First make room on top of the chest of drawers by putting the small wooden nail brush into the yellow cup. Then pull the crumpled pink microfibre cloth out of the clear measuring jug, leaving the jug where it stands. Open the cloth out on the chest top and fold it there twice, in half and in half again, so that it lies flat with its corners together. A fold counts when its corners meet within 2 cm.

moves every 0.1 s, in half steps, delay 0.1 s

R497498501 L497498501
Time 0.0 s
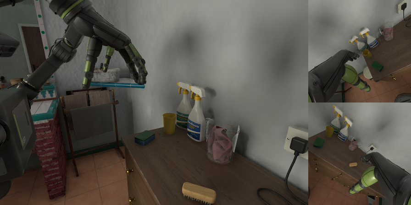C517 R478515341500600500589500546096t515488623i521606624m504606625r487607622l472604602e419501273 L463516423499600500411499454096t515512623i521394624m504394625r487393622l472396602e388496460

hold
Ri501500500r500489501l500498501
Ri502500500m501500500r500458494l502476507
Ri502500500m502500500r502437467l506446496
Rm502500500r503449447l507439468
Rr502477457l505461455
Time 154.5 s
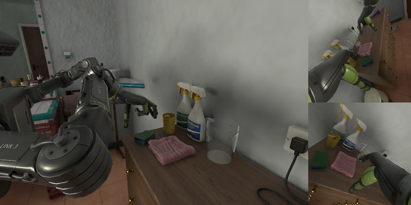C517 R486560391519598508591480536096t515490624i524604625m507604625r490540566l479539559e468542305 L444556447515598491414518548096t515510624i524396625m507397626r490460566l478461560e356537503

R490486485500492500500m500501500
hold
R498498499
hold
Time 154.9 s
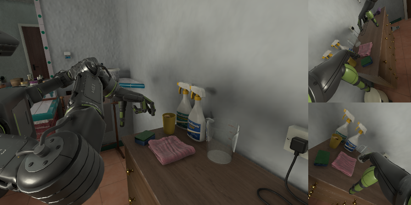C517 R484557387519598510588479542096t515488623i524606624m506606625r490540566l479539559e467541301 L444556447515598491414518548096t515512623i524396625m507394626r490460566l478461560e356537503

hold
hold
hold
hold
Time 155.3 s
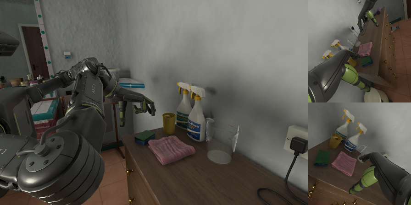C517 R484557387518598510588479542096t515488623i524606624m506606625r490540566l479539559e467541301 L444556447515598491414518548096t515512623i524396625m507394626r490460566l478461560e356537503

hold
hold
hold
hold
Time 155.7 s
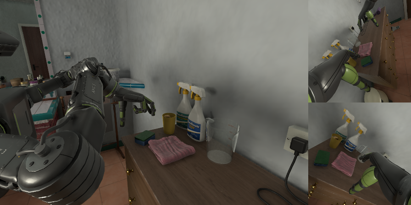C517 R484557388518598510588479542096t515488623i524606624m506606625r490540566l479539559e467541301 L444556447515598491414518548096t515512623i524396625m507394626r490460566l478461560e356537503

done
